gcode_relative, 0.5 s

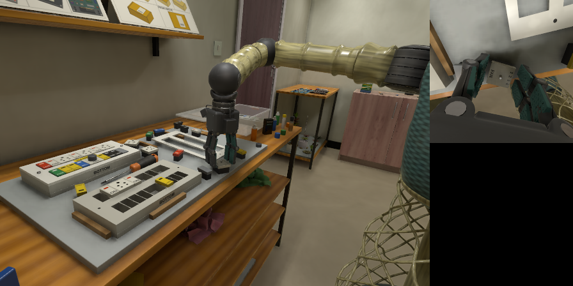R 630 -287 838, -1 0 -100, -97 -23 1, 53. Base. Camera 841 389 1138, -26 -91 -34, -97 25 5

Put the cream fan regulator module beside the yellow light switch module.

G91 G1 X-0.2 Y0.0 Z-0.6 A0.1 B-0.2 C-0.3 S31.6
